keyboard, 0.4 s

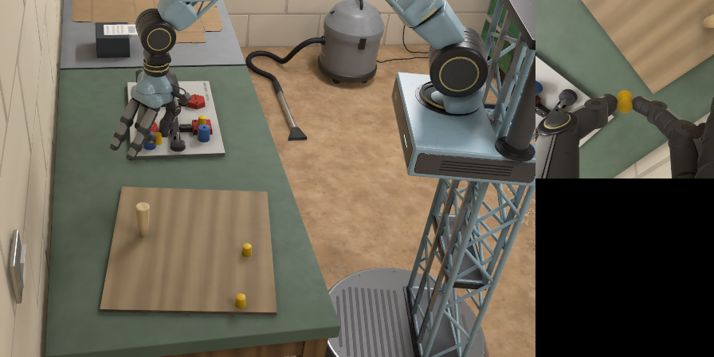R -191 1006 1466, 1 100 0, -62 0 -79, 17, tips 0 -21 176, 30 116 164, 0 19 178, -30 113 167. Base. Camera 2031, 5 61 79, 100 -9 0

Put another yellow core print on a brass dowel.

> a21 f5 w103 x15
